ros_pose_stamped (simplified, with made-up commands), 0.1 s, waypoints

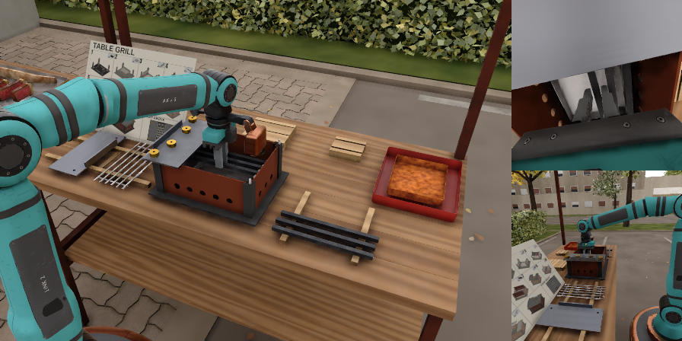R 626 19 84, 0 0 -100, 96 27 0, 17. Base. Camera -106 -711 796, 62 52 -59, 64 -77 0
pose: {position: {x: 0.6256, y: 0.0194, z: 0.0838}, orientation: {x: 0.603, y: 0.797, z: -0.002, w: 0.001}}
gripper: {position: 0.0175}
base: {forward: 0.0000, left: 0.0000, turn_left: 0.000}

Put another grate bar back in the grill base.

pose: {position: {x: 0.6263, y: 0.0164, z: 0.1143}, orientation: {x: 0.603, y: 0.798, z: -0.005, w: 0.006}}
base: {forward: 0.0002, left: 0.0000, turn_left: 0.000}
